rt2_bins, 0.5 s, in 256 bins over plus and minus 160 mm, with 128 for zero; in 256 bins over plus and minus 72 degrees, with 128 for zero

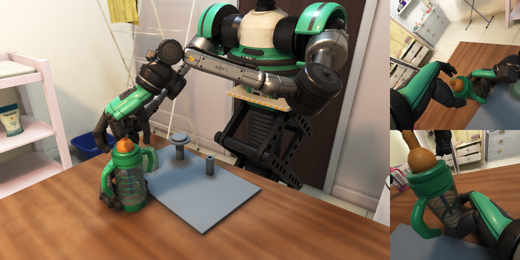R 660 63 22, 2 79 -62, 100 -1 1, 63, tips 17 6 124, 24 84 126, 6 84 125, -10 43 56, -22 42 51. L 656 69 176, 0 -2 -100, -91 41 -1, 73, tips 16 -3 125, 24 -91 126, 5 -91 126, -10 -43 57, -22 -41 51. Base. Camera 920 577 461, -62 -66 -42, -73 69 -1

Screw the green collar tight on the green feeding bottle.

0 128 116 131 128 128 128 33 127 119 128 128 139 128 128 139 129 129 125 131 128 128 130 117 104 146 119 130 142 38 128 127 128 129 129 128 129 129 128 128 129 132 127 128 131 128 128 128
